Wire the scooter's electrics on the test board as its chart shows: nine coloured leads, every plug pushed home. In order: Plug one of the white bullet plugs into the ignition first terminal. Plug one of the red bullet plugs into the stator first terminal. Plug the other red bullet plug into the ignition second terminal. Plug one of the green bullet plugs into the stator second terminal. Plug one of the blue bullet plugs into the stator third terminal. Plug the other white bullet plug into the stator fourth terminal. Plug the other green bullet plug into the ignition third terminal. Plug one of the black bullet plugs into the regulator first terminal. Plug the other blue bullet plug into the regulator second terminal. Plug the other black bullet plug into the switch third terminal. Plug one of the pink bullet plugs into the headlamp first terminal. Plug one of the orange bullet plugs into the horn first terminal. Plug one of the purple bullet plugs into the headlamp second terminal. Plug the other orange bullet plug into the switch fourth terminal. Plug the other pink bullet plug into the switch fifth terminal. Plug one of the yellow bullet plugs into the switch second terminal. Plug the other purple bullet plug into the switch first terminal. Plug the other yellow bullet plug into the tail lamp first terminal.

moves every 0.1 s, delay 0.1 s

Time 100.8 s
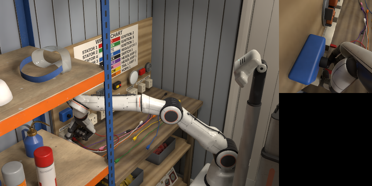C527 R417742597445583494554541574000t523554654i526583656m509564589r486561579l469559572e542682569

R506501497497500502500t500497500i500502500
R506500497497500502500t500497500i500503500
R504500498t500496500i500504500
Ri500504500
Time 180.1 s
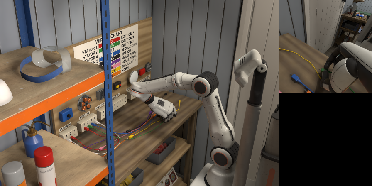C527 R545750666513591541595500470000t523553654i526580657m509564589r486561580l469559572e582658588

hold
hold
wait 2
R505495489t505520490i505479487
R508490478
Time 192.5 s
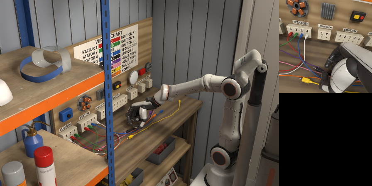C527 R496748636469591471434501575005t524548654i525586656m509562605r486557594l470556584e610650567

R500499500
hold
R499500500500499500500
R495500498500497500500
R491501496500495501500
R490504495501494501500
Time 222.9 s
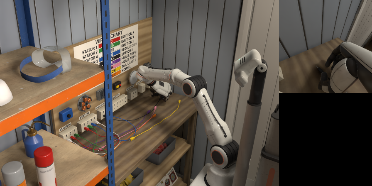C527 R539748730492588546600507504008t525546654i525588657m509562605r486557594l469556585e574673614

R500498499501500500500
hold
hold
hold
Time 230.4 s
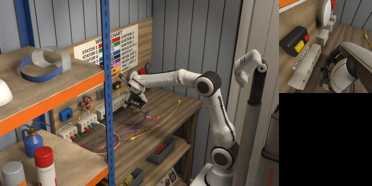C527 R484742681451586510552521583000t524553654i528580657m509564589r486561579l469559572e584656586

R496499503500502500500t506520491
R497499503
R497500503500501500500
R497499503
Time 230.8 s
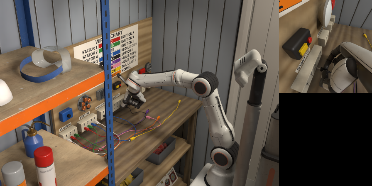C527 R482742683451587511555521581000t525553654i528580657m509564589r486561579l469559572e581658587

R497498502
R498498501
R497499502
R501499499
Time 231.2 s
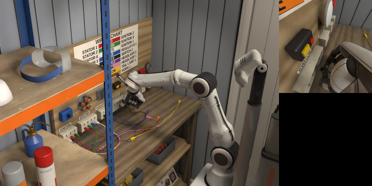C527 R481742683452587511556521580000t526553654i528580657m509564589r486561579l469559572e580658588

R501499499
hold
hold
hold
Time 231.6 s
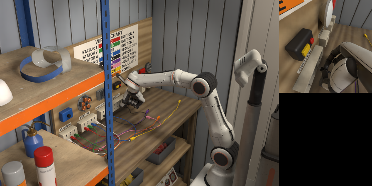C527 R481742683451587512556520581000t526553655i528580657m509564589r486561579l469559572e580658588

hold
R503499498
R506499496
R507499495
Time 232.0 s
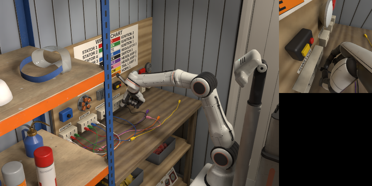C527 R481742683451587512556520581000t526553655i528580657m509564589r486561579l469559572e580658588

R507498496
R505499497
hold
hold
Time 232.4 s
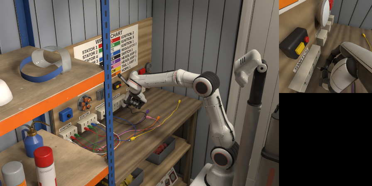C527 R484742681451587512556521581000t526553655i528580657m509564589r486561579l469559572e583657586

R500499500499500499500
R499499502498498497500
R498499503497496496500
R497500503497496496500
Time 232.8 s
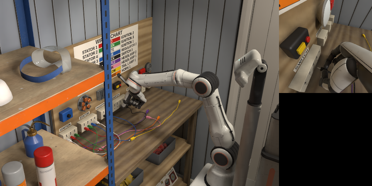C527 R484742682453588510555520581000t526553655i528580657m509564589r486561579l469559572e582657587

R497499502498497497500
R497499502
R498499503
R498499502
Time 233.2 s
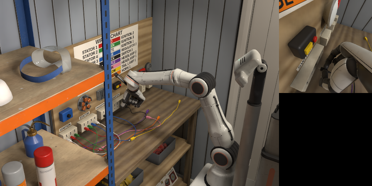C527 R482743683457590505552521583000t526553655i528580657m509564589r486561579l469559572e579659589

R498499502
R498499501
R498499501500500501500
R498499501
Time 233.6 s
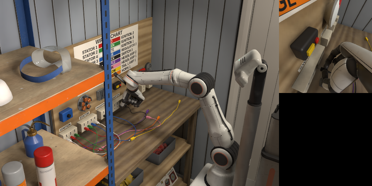C527 R481743683457590505553521583000t526553655i528580657m509564589r486561579l469559572e578660590

R501499500
hold
hold
hold
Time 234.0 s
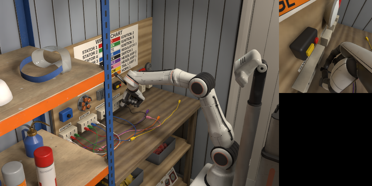C527 R481743683456590505552521583000t526553655i528580657m509564589r486561579l469559572e578659590

Rt506520489
hold
hold
R503499498
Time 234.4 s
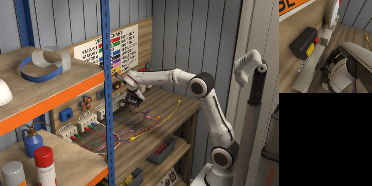C527 R481743683456590505552521583000t527553654i528580657m509564589r486561579l469559572e578659590

R505499497
R506499496
R506498496
R504498497
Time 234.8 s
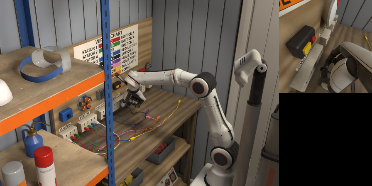C527 R483742682456590505552521583000t528553655i528580657m509564589r486561579l469559572e580659589

hold
R501500500
hold
Rt503520489
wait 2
R502499500
hold
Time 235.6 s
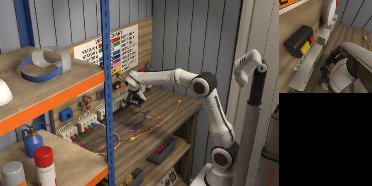C527 R484742682456590505552521583000t528553654i528580657m509564589r486561579l469559572e580658588

hold
hold
R501499500501499502500
R500499500504498506500
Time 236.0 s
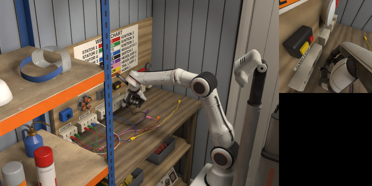C527 R484742682456590505552521583000t528553654i528580657m509564589r486561579l469559572e581658588

R500499500506497509500
R500499500505497509500
R500499500504498506500
R499500500503499504500
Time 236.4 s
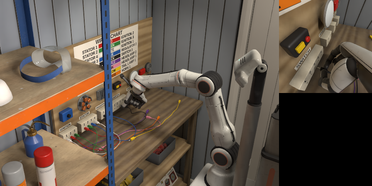C527 R483742682446584509546521586000t528553654i528580657m509564589r486561579l469559572e585656585

R498499500t502520489
R498499502
R498499502500500501500
R498499502
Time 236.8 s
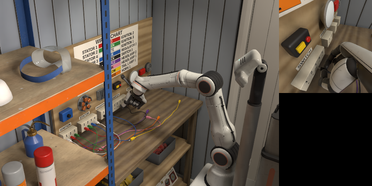C527 R481742683444582510545520587000t528553654i528580657m509564589r486561579l469559572e586656585

R498498501
R498498501
hold
hold
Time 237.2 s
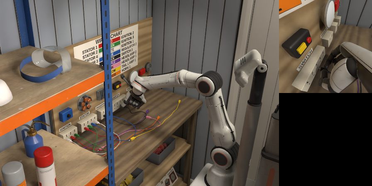C527 R481742683443582510545521587000t527553654i527580657m509564589r486561579l469559572e585656585

hold
hold
hold
hold
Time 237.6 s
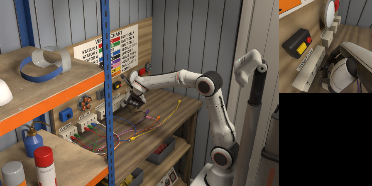C527 R481742683443582510545521587000t527553654i528580657m509564589r486561579l469559572e585656585

hold
hold
hold
hold
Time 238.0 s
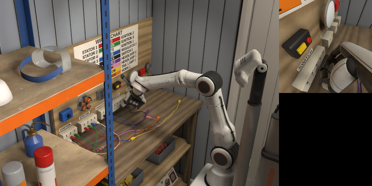C527 R481742684443582510545521587000t527553654i528580657m509564589r486561579l469559572e585656586

hold
hold
hold
hold
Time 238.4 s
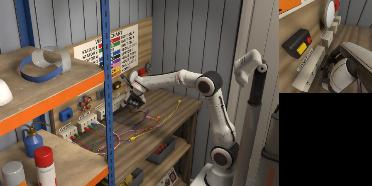C527 R481742684443582510545521587000t527553654i528580657m509564589r486561579l469559572e585656586

hold
R499499500
R501499499
R503499497
R506499496
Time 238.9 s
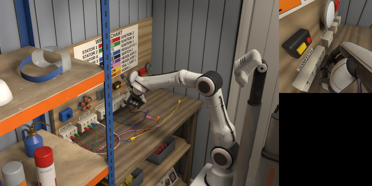C527 R481742683443582510545521587000t527553654i528579657m509564589r486561579l469559572e586656585

R506499496
hold
R502500499
hold
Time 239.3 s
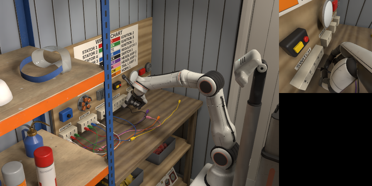C527 R483742682443582510545521587000t527553654i528580657m509564589r486561579l469559572e587655584

hold
R501499499500500499500
R500499500498502497500
R499499501497503495500
R498499501497503495500
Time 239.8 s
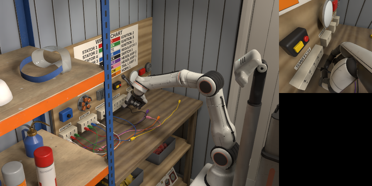C527 R483742682445583510546521586000t527553654i528580657m509564589r486561579l469559572e586655585

R498498501498502497500
R498499502
R498499503
R498499502
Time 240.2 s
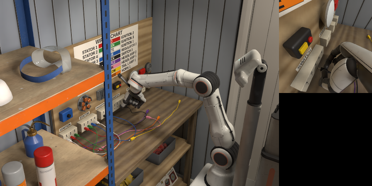C527 R482742683450586509550521584000t527553654i528580657m509564589r486561579l469559572e583657587

R498499502
R499499501
R499499501
hold
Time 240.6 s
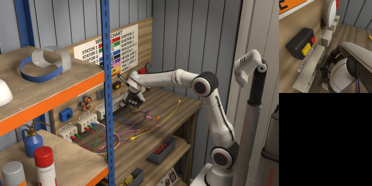C527 R481743684450586509550521584000t527553654i528580657m509564589r486561579l469559572e581658588

hold
hold
hold
R499499501
R498499501
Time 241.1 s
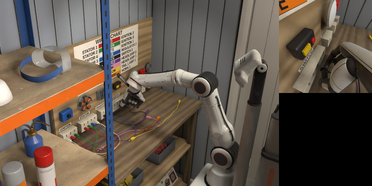C527 R480742684449586509550521584000t527553654i528580657m509564589r486561579l469559572e581658588

R499499501
hold
Rt502520489
hold
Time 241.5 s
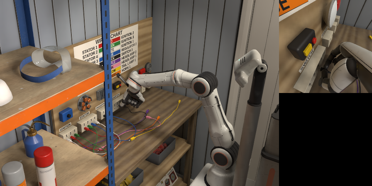C527 R480742684449586509550521584000t527553654i528580657m509564589r486561579l469559572e581658588

R499499501
R498499502
R497499502
R495499503
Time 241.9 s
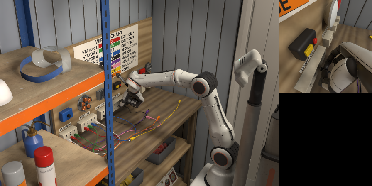C527 R480742685450586509550521584000t527553654i528580657m509564589r486561579l469559572e580658588

R494499504
R492500505
R492500505
hold
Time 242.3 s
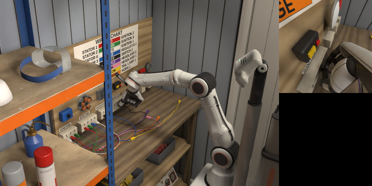C527 R478742686450586509550521584000t525553654i527580657m509564589r486561579l469559572e579659589

Rt503520489
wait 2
R498501501
R500501499
R501501498
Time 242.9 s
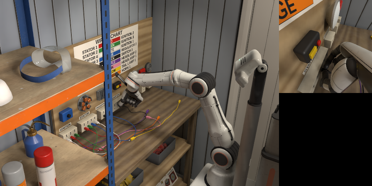C527 R478742686449586509550521584000t524553654i528580657m509564589r486561579l469559572e579659590

R502501498
R503501498
hold
hold
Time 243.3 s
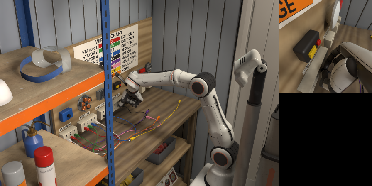C527 R478742686449586509550521584000t525553654i528580657m509564589r486561579l469559572e579659589

R501499499500500500500
hold
hold
hold
R501499500
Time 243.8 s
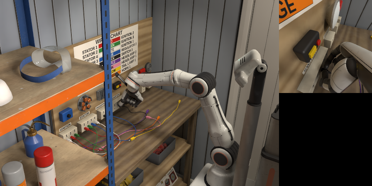C527 R478742686449586509550521584000t525553654i528580657m509564589r486561579l469559572e579659589

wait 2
R501499499
Rt502519490
Rt501509496i501490495
Rt500499500i500499500
Ri500501500
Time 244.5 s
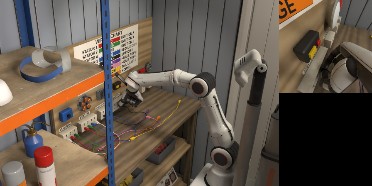C527 R478742686449586509550521584000t525553654i528580657m509564589r486561579l469559572e579659589

Rt500498500i500502500r501500500l499500500
Rt500498500i500503500
Rt500496500i500504500
Rt500494500i499507500m500498506r499497504l501500503
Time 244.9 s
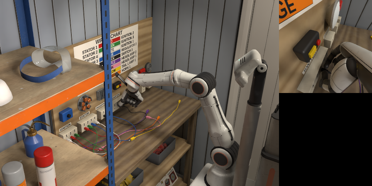C527 R478742686449586509550521584002t525550655i528582657m509564589r487561580l468559572e579659589

Rt500496500i498505499m500497510r499497509l502497507
Rm500497511r499497509l502497509
Rm500500509r500499503l501498504
Ri499500500m500501506r500500503l500500502
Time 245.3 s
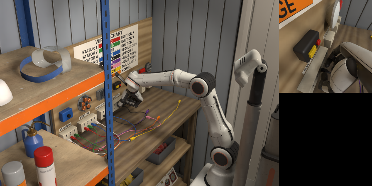C527 R478742686449586509550521584007t525546654i526588656m509561600r486557588l470556580e579659589

Rr500500503l500500502
Rm500500502r500500503
Rr500500503l500500502
Rr500500503l501499503
R507496497t500502499i500498499l501499502
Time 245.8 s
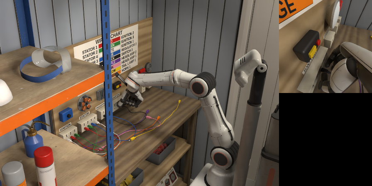C527 R478742686449586509550521584008t525546654i525588656m509561605r486557591l469556582e579659589

R517490492t500506498i501494498m500501497r500500498l501500499
R528485487501500499500t500502499i500498499m500501500r499500500l501500500
R537485484502498497500t500506498i501494498m500500497r500500497l500501498
R545489482503496496500t500500501i500499500m500500502r500500501l500500501
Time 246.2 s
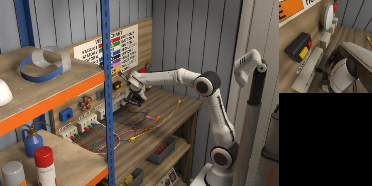C527 R485739683450586510550520584002t525549653i526584655m509562603r486557592l470556583e585656585

R552495479504495495500t500498502i500501502r500500502l500500501
R554502478504494494500r500500502
R553508479505493493500r500500501
R547513482505494493500
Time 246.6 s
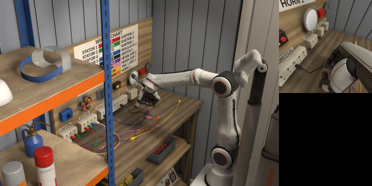C527 R506736674454588512544511589004t525548655i526585657m509562605r486557594l470556584e603650572

R539517485505495494500
R526520490504496496500
R511522495502498497500
R502517499501499498500
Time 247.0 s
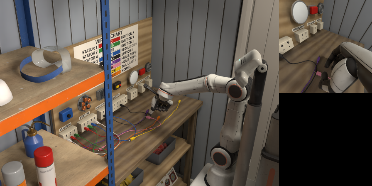C527 R523743669459590515537501593005t525548655i526585657m509562605r486557594l470556584e614650563

R499508500
R500501500
hold
hold
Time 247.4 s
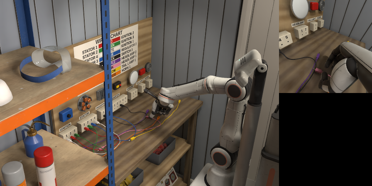C527 R524748668461591516536500593005t525548655i526585657m509562605r486557594l470556584e613650564

hold
hold
R500500501
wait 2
R499499500500499500500t500501500
R497500502500495500500t500499500i500501500
